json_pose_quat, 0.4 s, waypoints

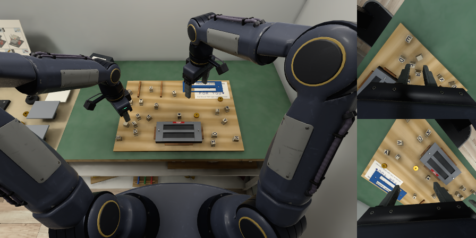R 492 -67 1008, -1 0 -100, -73 68 0, 86. L 428 214 916, -1 0 -100, 78 63 -1, 32. Base. Head 0 58. Camera 42 1 1497, 54 0 -84, 0 -100 0
{"right": {"position": [0.492, -0.067, 1.008], "rotation": [0.003, 0.401, -0.916, -0.001], "gripper": 0.086}, "left": {"position": [0.428, 0.214, 0.916], "rotation": [0.003, -0.431, -0.902, 0.002], "gripper": 0.032}, "base": [0.000, 0.000, 0.000], "head": [0.000, 1.004]}

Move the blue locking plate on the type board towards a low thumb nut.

{"right": {"position": [0.587, -0.099, 0.933], "rotation": [0.000, 0.590, -0.807, 0.001]}, "left": {"position": [0.432, 0.184, 0.879], "rotation": [0.000, -0.512, -0.859, 0.001]}, "base": [0.000, 0.001, 0.001]}
